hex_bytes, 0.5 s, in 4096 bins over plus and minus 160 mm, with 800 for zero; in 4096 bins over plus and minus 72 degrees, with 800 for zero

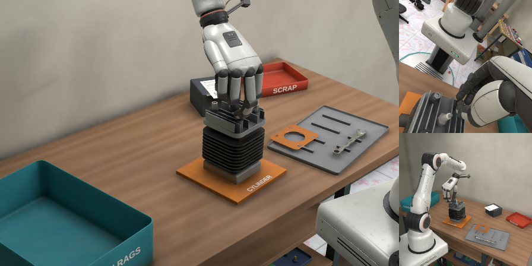R 107 693 1354, 0 100 1, 54 1 -84, 8, tips 21 51 177, 34 81 179, 9 81 178, -14 58 93, -30 55 85. Base. Camera 904, 1 49 87, 100 -2 0

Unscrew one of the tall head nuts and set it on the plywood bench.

8018058477F97FF831FFD80C84E7E07F07C57E67F87D67E78007FD7D580380B7DB800800800
